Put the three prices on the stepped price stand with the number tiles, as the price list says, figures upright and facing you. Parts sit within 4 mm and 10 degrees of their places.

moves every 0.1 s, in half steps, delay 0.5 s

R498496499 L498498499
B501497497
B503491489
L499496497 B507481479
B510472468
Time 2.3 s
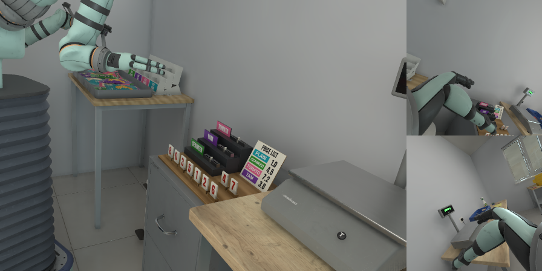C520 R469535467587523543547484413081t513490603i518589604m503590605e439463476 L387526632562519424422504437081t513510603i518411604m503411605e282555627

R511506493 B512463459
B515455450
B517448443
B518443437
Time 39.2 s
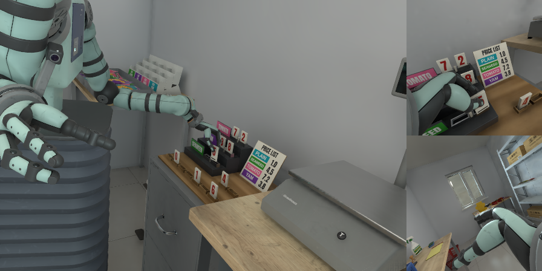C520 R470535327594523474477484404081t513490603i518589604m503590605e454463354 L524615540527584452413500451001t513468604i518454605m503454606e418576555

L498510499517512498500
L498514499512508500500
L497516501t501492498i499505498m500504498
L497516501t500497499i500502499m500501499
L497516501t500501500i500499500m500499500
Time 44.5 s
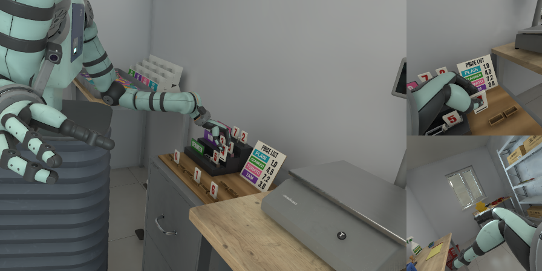C520 R470535327594523474477484404081t513490603i518589604m503590605e454463354 L527603524528582451413500450002t513467603i518452604m504453605e422574555

L482566552
L487572534
L491562520
L494548510
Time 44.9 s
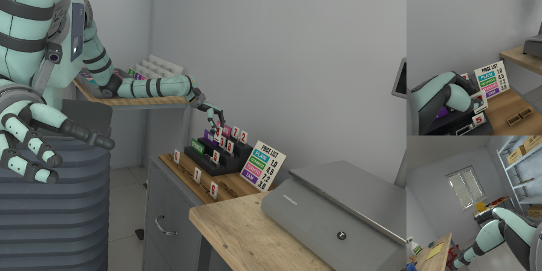C520 R470535327594523474477484404081t513490603i518589604m503590605e454463354 L521596541528582451413500450002t513467603i518452604m504453605e415570567

L494532506
L496514502
L497504501
Lt502492497
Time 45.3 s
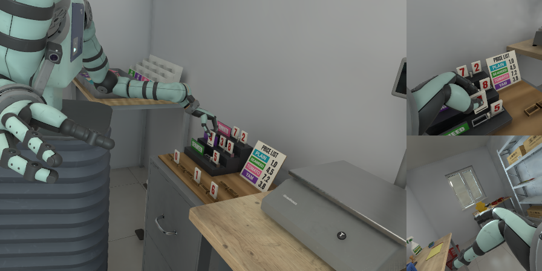C520 R470535327594523474477484404081t513490603i518589604m503590605e454463354 L518609551528582451413500450002t513467603i518452604m504453605e412570568

hold
L497498501501500498500
L497504501506504494500
L498510499508506491500
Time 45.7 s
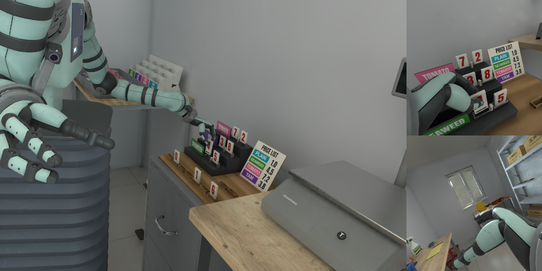C520 R470535327594523474477484404081t513490603i518589604m503590605e454463354 L518616552528582451413500450002t513467603i518452604m504453605e412571567

L498514499
L498516499501502498500t500494498i499504499m500502499
L498516499t500498500i500501500m500501500
L497516501t500501500i500499500m500499500
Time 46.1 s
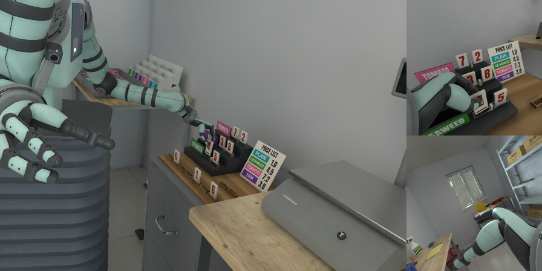C520 R470535327594523474477484404081t513490603i518589604m503590605e454463354 L518616552529583451413501451002t514467603i518452605m504453605e411571567

Lt500501500m500499500
L497500501t500502500i500498500m500498500
Lt500502500i500497500m500497500
Lt500506500i500494500m500493500
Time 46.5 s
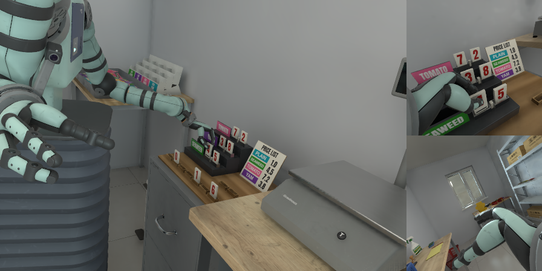C520 R470535327594523474477484404081t513490603i518589604m503590605e454463354 L518620552530583453412506453002t514467603i518452605m504453605e411571566

Lt499506500m500493500
Lt499506500
L499494502
L499478502t499503501i500499501m500497501
